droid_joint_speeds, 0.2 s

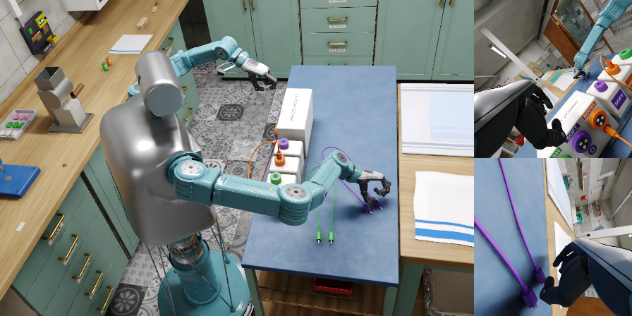R joints 84 47 -96 81 29 -65 49, 631 -406 911, 5 -53 -84, 100 -5 8, 13, tips 17 27 106, 17 68 108, 6 43 75. L joints 79 48 -54 114 82 -58 7, 502 96 1132, 19 -28 -94, -54 77 -34, 14, tips 17 -26 106, 17 -68 107, 6 -44 74. Torso joints 315. Base. Camera -91 -1164 2158, 23 68 -69, 88 -44 -15

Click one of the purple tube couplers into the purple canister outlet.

[-0.23, 0.09, 0.01, 0.25, -0.72, -0.01, 0.70, 0.86, 0.000, 0.000, 0.000, 0.000, 0.000, 0.000, 0.000, 0.000, 0.000, 0.00, 0.00, 0.00, 0.00, 0.00, 0.00, 0.00, 0.85, 0.000, 0.000, 0.000, 0.000, 0.000, 0.000, 0.000, 0.000, 0.000, 0.000, 0.000, 0.000, 0.00]
